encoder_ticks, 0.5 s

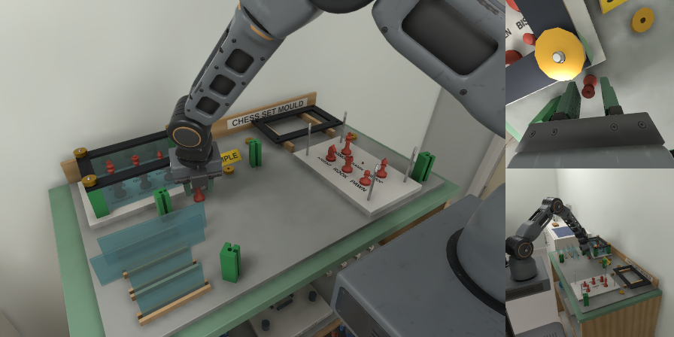R joints -30 50 91 -27 28 68, 546 240 58, 29 -7 -95, -26 -97 -1, 35. Torso joints 523. Base. Camera 11 418 495, 70 -41 -58, -52 -85 -1
1702,2621,3089,1744,2366,2820,35,523,0,0,2048

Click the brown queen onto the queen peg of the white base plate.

1701,2622,3085,1745,2368,2819,0,523,0,0,2048
